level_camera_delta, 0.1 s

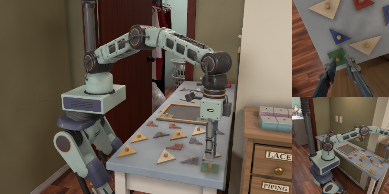R 201 406 818, 0 100 0, 40 0 92, 28. Base. Camera 461, 0 27 96, 100 0 0

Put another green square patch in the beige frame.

R499514490499500500500
